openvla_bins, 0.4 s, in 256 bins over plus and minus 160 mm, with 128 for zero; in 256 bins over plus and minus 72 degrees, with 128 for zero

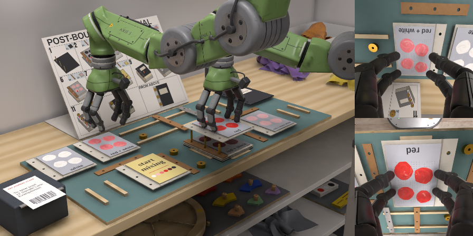R 114 6 1408, 2 92 38, -74 27 -62, 67, tips 18 -40 146, 18 43 146, -18 43 147, -18 -43 147. L -179 9 1404, 2 92 38, -74 27 -62, 49, tips 18 33 147, 18 -32 147, -18 -31 147, -18 32 147. Base. Camera 626, -2 -92 -38

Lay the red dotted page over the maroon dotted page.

127 131 129 128 128 128 106 128 128 128 128 128 128 128 128 128 128 128 128 128 128 128 128 128 128 154 128 133 128 128 123 128 128 123 128 128 133 128 128 128 128
